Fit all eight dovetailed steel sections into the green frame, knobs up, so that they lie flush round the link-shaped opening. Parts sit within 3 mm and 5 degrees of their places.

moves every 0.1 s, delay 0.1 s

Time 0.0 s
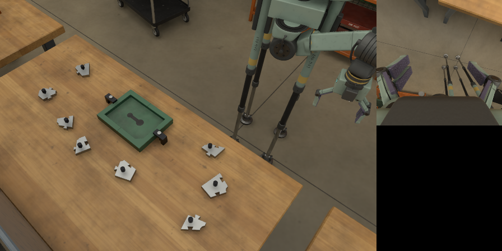C554 R618686402500600500410500544120e671664464

hold
B502498499
B506494498
B511488496
B517482495
B522477493
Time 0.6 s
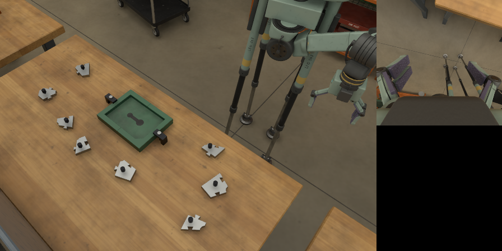C554 R613686401500600500410500544120e668664462

B527472491
B531468489
B535464488
B537460487
B539458487
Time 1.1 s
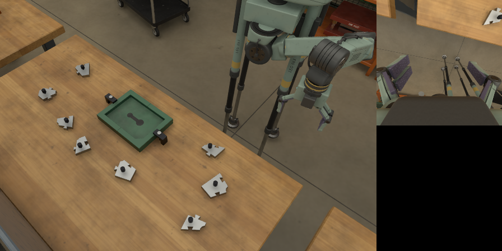C554 R584686394500600500412500548120e644664455

B539458487
B540458486
B539459487
B538460487
B536463488
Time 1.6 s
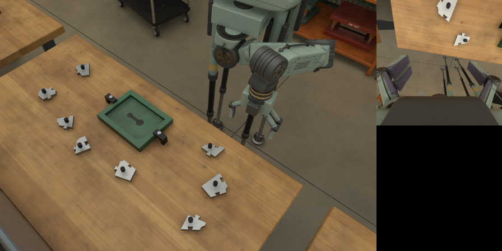C554 R546686388500600500415500552120e608664445

B533465489
B529469490
B525473491
B521478493
B516484495
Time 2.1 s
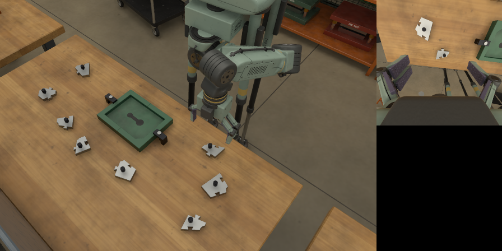C554 R517686384500600500417500555120e580664439

B510490497
hold
hold
hold
hold
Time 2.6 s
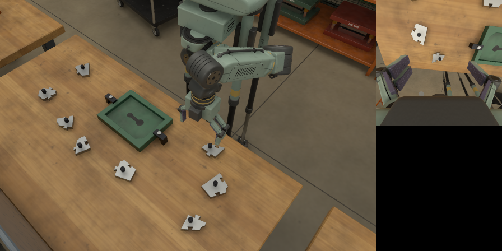C554 R511686384500600500417500556120e572664437

hold
hold
hold
R495502499500502500460
R488505499500505500460
R477511498500509500460
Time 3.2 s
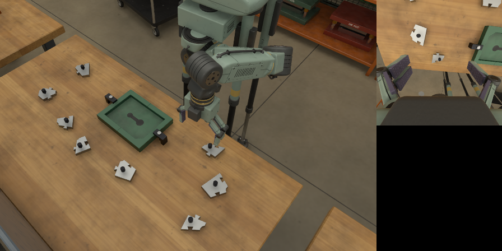C554 R510687383500600500418500558117e572664437

R466516496500514500460
R457520494500518500460e478507475
R450522494500520500460e473507473
R447524494500521500460e469509472
R447524494499522500466
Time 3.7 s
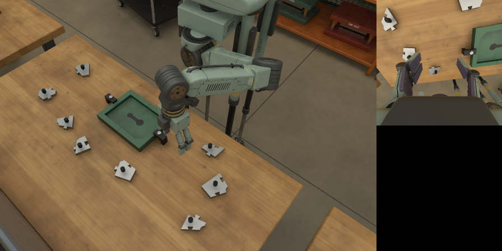C554 R488697381500600501440500580075e562667425

R449523494499521501500
R447523494500522501500
R448524493500522500500e460511478
R448524494500521500500e459510481
R454521495499518501500e464510485
